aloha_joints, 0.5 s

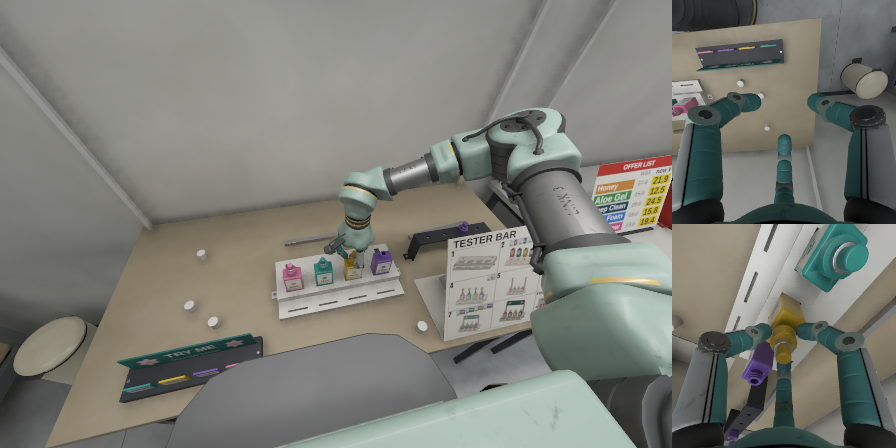R joints 95 29 -121 104 -113 73 -126, 469 -145 956, 0 0 -100, 100 0 0, 33, tips 0 -24 146, 21 12 147, -22 13 146. L joints 123 83 -96 114 -135 148 89, 335 461 1223, -1 0 -100, -42 91 0, 58, tips 0 37 147, 32 -18 146, -33 -18 147. Torso joints 485. Base. Head -12 48. Camera 103 -14 1519, 66 -14 -74, -21 -98 0
[2.139, 1.449, -1.670, 1.986, -2.354, 2.583, 1.547, 0.41, 0.000, 0.037, 0.147, 0.032, -0.018, 0.146, -0.033, -0.018, 0.147, 1.666, 0.513, -2.105, 1.823, -1.967, 1.270, -2.195, 0.23, 0.000, -0.024, 0.146, 0.021, 0.012, 0.147, -0.022, 0.013, 0.146, 0.485, 0.000, 0.000, 0.000, -0.208, 0.830]

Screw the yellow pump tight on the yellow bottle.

[2.138, 1.449, -1.669, 1.986, -2.354, 2.583, 1.547, 0.41, 0.000, 0.037, 0.146, 0.033, -0.017, 0.147, -0.033, -0.018, 0.146, 1.665, 0.513, -2.105, 1.823, -1.967, 1.270, -2.195, 0.07, 0.000, -0.009, 0.142, 0.004, 0.002, 0.139, -0.006, 0.003, 0.140, 0.485, 0.000, 0.000, 0.000, -0.207, 0.830]
